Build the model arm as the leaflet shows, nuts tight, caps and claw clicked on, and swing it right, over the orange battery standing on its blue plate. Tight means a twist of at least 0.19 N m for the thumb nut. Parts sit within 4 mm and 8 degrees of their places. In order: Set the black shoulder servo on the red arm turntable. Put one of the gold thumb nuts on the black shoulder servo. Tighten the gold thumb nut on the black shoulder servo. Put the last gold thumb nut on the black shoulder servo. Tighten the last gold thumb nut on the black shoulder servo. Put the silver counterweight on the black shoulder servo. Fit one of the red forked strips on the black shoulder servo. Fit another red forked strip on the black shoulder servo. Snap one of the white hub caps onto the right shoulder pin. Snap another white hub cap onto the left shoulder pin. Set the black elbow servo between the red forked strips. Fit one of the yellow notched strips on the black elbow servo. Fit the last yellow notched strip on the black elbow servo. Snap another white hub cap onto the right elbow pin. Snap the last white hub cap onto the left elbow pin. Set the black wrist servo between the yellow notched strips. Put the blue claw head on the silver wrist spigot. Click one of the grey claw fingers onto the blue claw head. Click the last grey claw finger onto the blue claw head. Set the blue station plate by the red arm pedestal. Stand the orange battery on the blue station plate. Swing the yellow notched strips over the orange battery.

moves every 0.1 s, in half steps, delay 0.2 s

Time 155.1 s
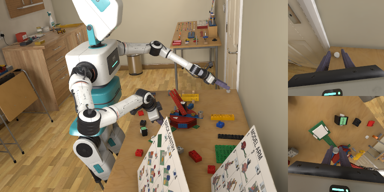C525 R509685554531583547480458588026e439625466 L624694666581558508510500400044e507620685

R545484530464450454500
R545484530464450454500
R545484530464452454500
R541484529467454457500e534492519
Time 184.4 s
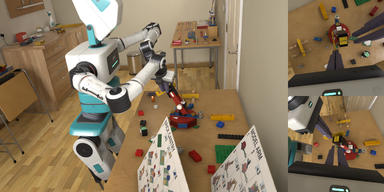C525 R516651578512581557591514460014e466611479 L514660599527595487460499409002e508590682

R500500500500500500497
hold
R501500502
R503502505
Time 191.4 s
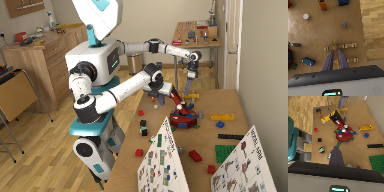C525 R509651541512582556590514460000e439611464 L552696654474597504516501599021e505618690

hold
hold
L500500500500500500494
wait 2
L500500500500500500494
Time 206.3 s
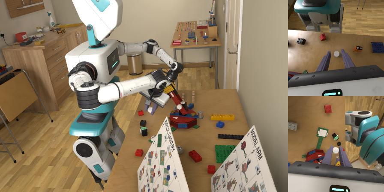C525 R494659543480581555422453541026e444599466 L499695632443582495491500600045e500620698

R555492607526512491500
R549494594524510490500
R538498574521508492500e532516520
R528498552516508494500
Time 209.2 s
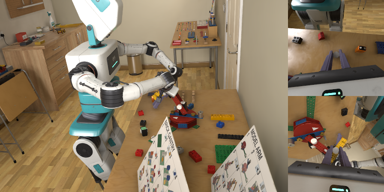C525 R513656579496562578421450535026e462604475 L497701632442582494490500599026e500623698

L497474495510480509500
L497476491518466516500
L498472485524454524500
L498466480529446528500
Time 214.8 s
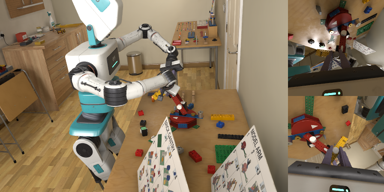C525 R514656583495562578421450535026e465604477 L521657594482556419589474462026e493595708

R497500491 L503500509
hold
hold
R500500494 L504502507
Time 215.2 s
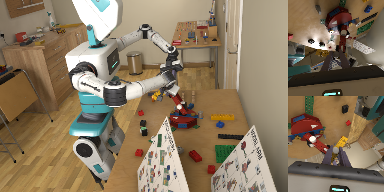C525 R514656583496562579420450535026e464604477 L521656594482556419589474462026e493595708

R501500498500500500510 L503502503502500501510
L502500501
R500498500 L500500500
L500500500500500500500
hold
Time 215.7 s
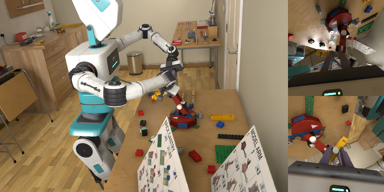C525 R514656583496562579420450535036e464604477 L521656594482556419589474462026e493595708

hold
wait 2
R502488486 L502490515
R501478469498498499522 L506480529499500502500
R491480453495492496500 L505484525497494510500
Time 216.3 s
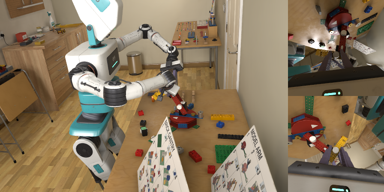C525 R514656583496562579420451535036e464604477 L521656594482556419589474462036e493595708

R477490445492486493500 L504494516494488519500
R456510439485476487500 L503502509490482533500
R434530436481468480500 L506504508487478542500
R420550438480462475500 L508508509485474550500
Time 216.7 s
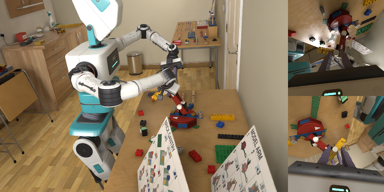C525 R512652573493565576417454532053e459602473 L522654599481553417592480466036e490596711

R414568445479458473500 L508508509483470556536
R417582456480456469500 L510508509482468559500
R425586465483456468500 L512510510479468563500
R442588478488460471500 L515510513479468563500
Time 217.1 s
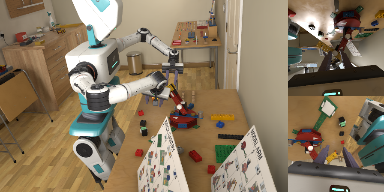C525 R496663560487577563404474512058e449603467 L524655601482536409598514486036e488603714

R461584490490468476500 L517510513481466563500
R479568500494480484500 L517512513481466563500
R491550503498488491500 L519514514479468563500e484524510
R497528503e511502503 L521516515477468562500e485522508
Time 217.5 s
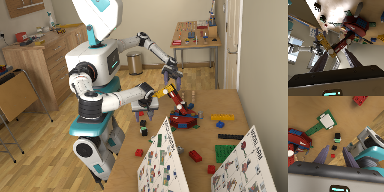C525 R483682555489585551401497484058e442608465 L527657603494516401581558504072e485611717

R499508502498500499500 L521518515477468562500
L520518517477468562500
L522518517479468563500
L522520517479468563500
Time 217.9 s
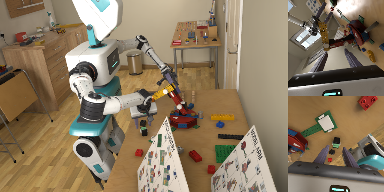C525 R481689555490586549402500479058e444609465 L531661607515501401542590507072e481616719

L522524517477468562500
L522526517475468561500
L523526520475468561500
L523528522475470561500e491508503
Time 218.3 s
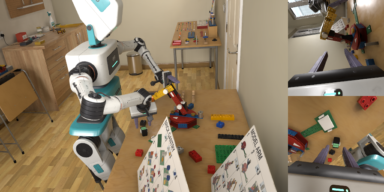C525 R481689556490587549402500479058e444609465 L536665610539498408494600495072e476620722

L521530521475470561500e493506502
L521532519475468561500e495504503
L519532520475468561500e495502503
L517534520475470561500
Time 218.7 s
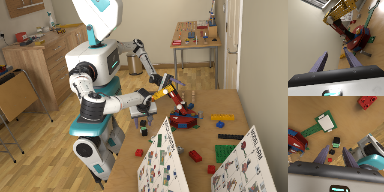C525 R481689556490587549402500479058e444609465 L541672615559505419453583471072e474623723

L515536519474470559500
L515536519474468559500
L515536519476468560500
L510532516478474552500
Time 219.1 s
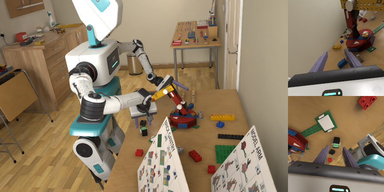C525 R481689556490587549402500479058e444609465 L545679619570522432431546444072e473623723

L506530514481478542500
L508526509487484529500e514492494
L508522500493490517500
L506512500
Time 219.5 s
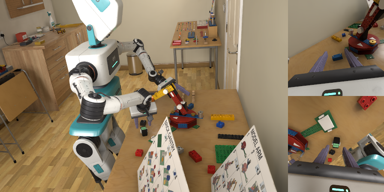C525 R481689556490587549402500479058e444609465 L548686622571539441434508425072e475622722

hold
L500500500500500500500
hold
hold
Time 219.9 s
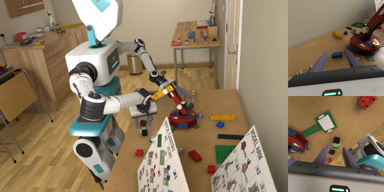C525 R481689556490587549402500479058e444609465 L549689622570543443437500422072e477622721

hold
R501514502
R502528507
R502534509
R498536508
R497532510
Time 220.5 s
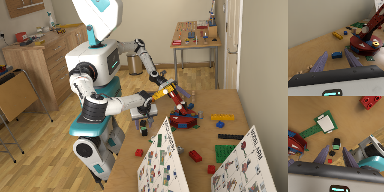C525 R482693557490587549402500479058e445610466 L549689622570543443437500422072e477622721

R498526508
R499514504
hold
hold
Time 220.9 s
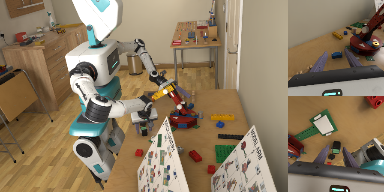C525 R481699558490586549402500479058e448613467 L549689622570543443437500422072e477622721

hold
hold
R500500500500500500494
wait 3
R500500500499500502494
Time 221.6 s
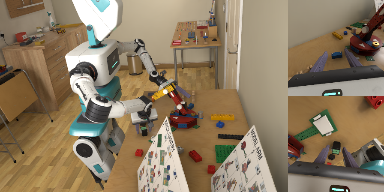C525 R481699558490587549402500479052e448614467 L549689622570543443437500422072e477622721

hold
R502500501500500500494
hold
R500500500500500500494
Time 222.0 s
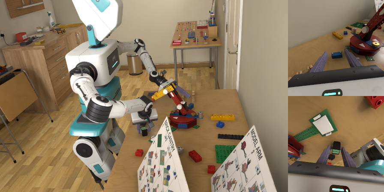C525 R481699558489587549402499479040e449614467 L549689622570543443437500422072e477622721

hold
R500500500500500500494
hold
R500490500500498500500
R500472500498496499500
R502450509492490498500
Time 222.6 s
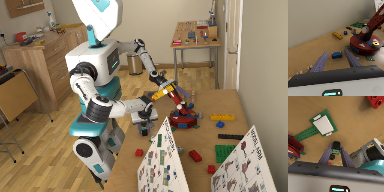C525 R481699558489587549402500479039e449614467 L549689622570543443437500422072e477622721

R502434521489478497500
R505424537483470495500e573450543
R509418553479464494500e592438561
R512416562480462492500e596434583
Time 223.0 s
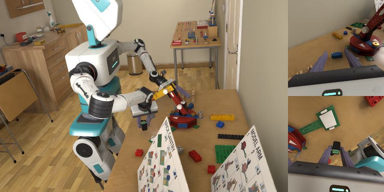C525 R482689560487589543404500471039e453609469 L549689622570543443437500422072e477622721

R516418570480460490500e589434594
R522422573481460486500 L500498500
R525426577482458484500
R527432577483456480500
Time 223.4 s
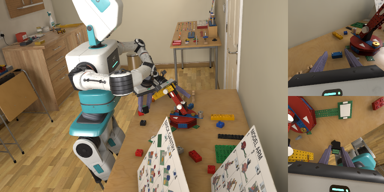C525 R485671574483596524417499444039e473595487 L549689622570543443437500422072e477622721

R532442574484456478500
R535458565486460479500
R534478548489466482500
R532500526492474485500
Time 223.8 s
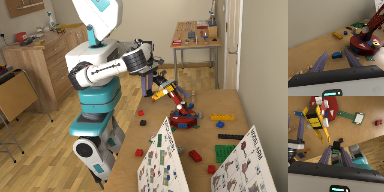C525 R491655590492600505440499420039e485582513 L549689622570543443437500422072e477622721

R529518509497482489500
R521522498500490494500
hold
hold
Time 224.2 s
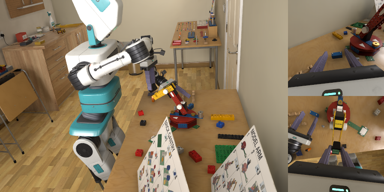C525 R498654597503600497458499409039e487579525 L549689622570543443437500422072e477622721

hold
hold
R501500502499498498500
R501502502
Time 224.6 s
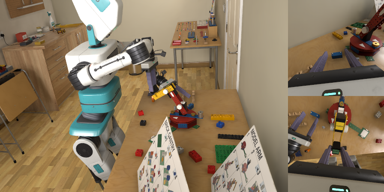C525 R499656597504600498459500409039e488580524 L549689622570543443437500422072e477622721

R502506499
R505508497
R507508498
R505508497
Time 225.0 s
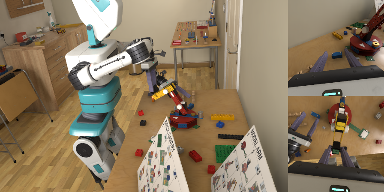C525 R499656597505600497460499408039e488580525 L549689623570543443437500422072e477622721

R505510497
R505510497
R505508497
R505508497
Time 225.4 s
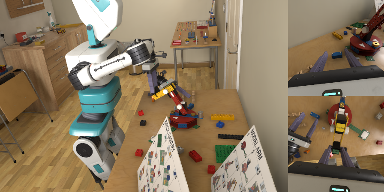C525 R501658596505600497460499408039e488581524 L549689622570543443437500422072e477622721

R505508497
R505508497
R505510497
R507510498
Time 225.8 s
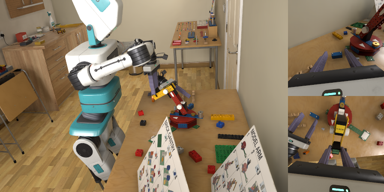C525 R502660596505600497460499408039e488582524 L549689622570543443437500422072e477622721

R507508498
R505508497
R505508497
R505508497
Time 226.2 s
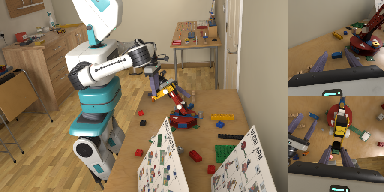C525 R503662595505600497460499408039e489583524 L549689622570543443437500422072e477622721

R505508497
R504506499
R504504499
hold
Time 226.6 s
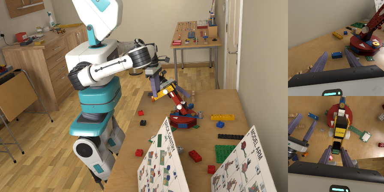C525 R504664595505600497460499408039e489584523 L549689622570543443437500422072e477622721

R500500500
hold
R502500499
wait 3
R502502499500500500510
hold
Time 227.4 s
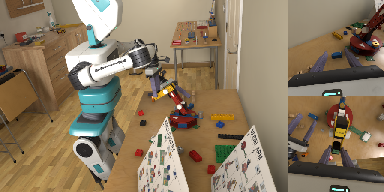C525 R504664595505600497460499408039e489584524 L549689622570543443437500422072e477622721

R502500499
hold
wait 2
L506514494
L514528488498500499500
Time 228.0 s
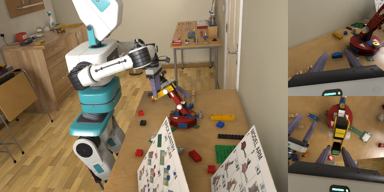C525 R504664595505600497460499408049e489585523 L549689622570543443437500422072e477622721

L519536485
L519538485
L517534486
L514530490
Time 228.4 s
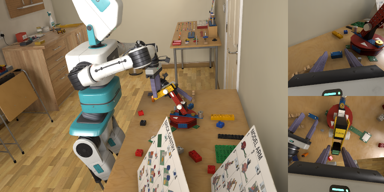C525 R504664595505600497460499408049e489584523 L551694620570542443437500422072e480626718

L508516494
hold
hold
L500500500500500500494
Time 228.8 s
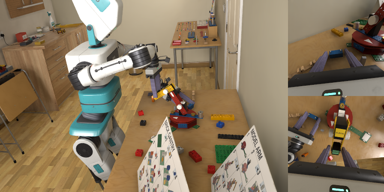C525 R504664595505600497460499408049e489584523 L554700618570542443437500422072e483630714

hold
hold
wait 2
L500500500500500500494
hold
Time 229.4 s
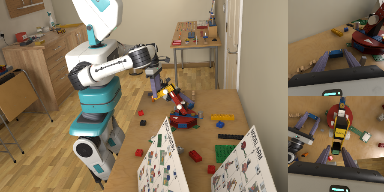C525 R504664595505600497460499408049e489584523 L554700618570542443437500422066e483630714

L500500500500500500494
hold
L500500500500500500494
hold
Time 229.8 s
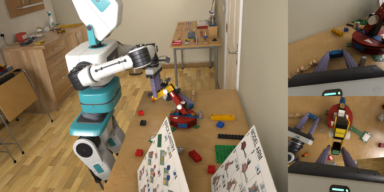C525 R504664595505600497460499408049e489584523 L554700618570542443437500422054e483630714

L500500500500500500494
R500498500 L500496500
R498482499 L500482500502504501500
R498464501 L501464498502506501500
R496452499 L502448494501512502500
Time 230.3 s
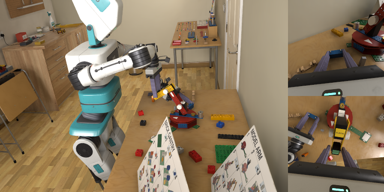C525 R504664595505600497460499408049e489584523 L554700618570542443437500423053e483630714

R495450494499500498500 L504438487503518503500
R492454477497500491500 L506434481503522503500e518428501
R486464458494500486500 L506436475503522505500e528418492
R479472444492500485500 L505438470505522504500e527422485
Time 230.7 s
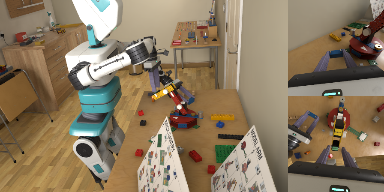C525 R503653594507600497460500408049e487580522 L555688616563544436429500430053e483622717

R477478437492498485500 L505438464505522504500
R481484444493498488500 L503432455505524504500
R487488459497500491500 L498428445505528504500
R494494477 L494422431507530504500e529422452
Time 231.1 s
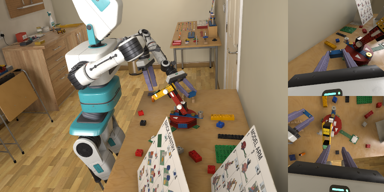C525 R499647581519598492461500408049e482572514 L556673608550548428418500443053e489605714

R498498493498500499500 L490420417508532502500e531440447
L486424410510532503500e533466445
R500500500 L481428404508530502500e535490448
L477436403506528502500e538504443
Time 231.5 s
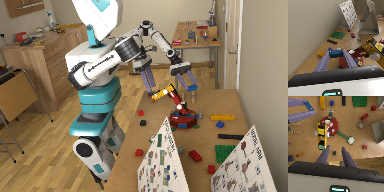C525 R497646577522597491461500408049e479571509 L554656592530553421406500465053e495589704

L476438401506528502500
L473442398506528502500
L469446396504526501500
L467448396504526499500
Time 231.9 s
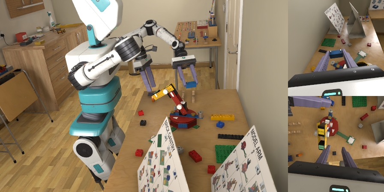C525 R497646577522597490461500408049e479571509 L549642570511559420401500486053e503586690

L468450398504524499500
L472454406504522499500
L475458417504518499500
L481466438502514499500e506508431
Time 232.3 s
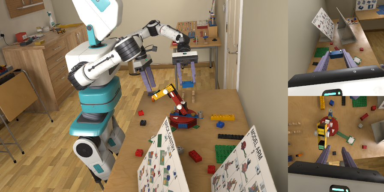C525 R497646577522597490461500408049e479571509 L541631547495562422400500506053e509584669

L487472459501510498500e506518454
L496486480500506500500
hold
L500500500
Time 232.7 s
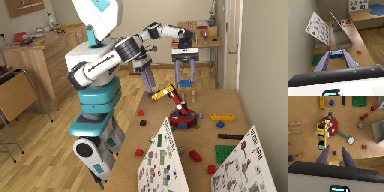C525 R497646577522597490461500408049e479571509 L537624535487564424401500516053e511585653

hold
hold
B498500505
B494500515
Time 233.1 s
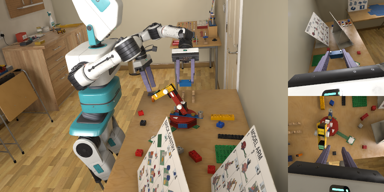C525 R497646577522597490461500408049e479571509 L537624535487564424401500517053e511585652

B490500526
B486500536
R499500502 L501498502 B482499545
R499500502 B479499553
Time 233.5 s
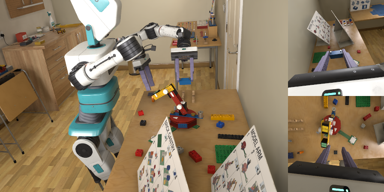C525 R496646583522597492466500406049e480571512 L538624543491564424401500511053e506585657

B476499560
L498500501 B474498566
B472498571
L500500500 B471498575
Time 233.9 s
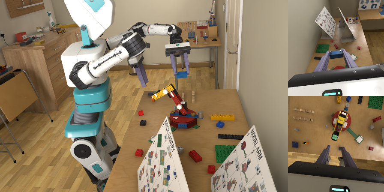C525 R487646598523597495483500402049e484571525 L536624566505564423400500494053e487586672

R499500502 B470498577
B469498578
B470498577
B471498575
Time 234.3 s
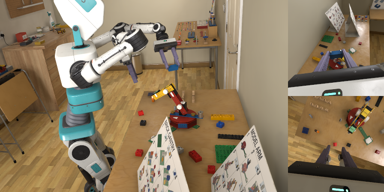C525 R472646616524597501506499400049e486571544 L527624596522564427404500471053e455586687

B472498571
B474498566
B477498560
B479499552
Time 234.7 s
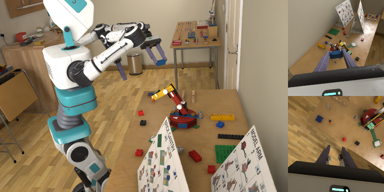C525 R454646630523597506528499404049e484571563 L512624623538564434413500450053e420586695

R502500499 B483500544
L501500498 B487500535
B490500525
B494500514
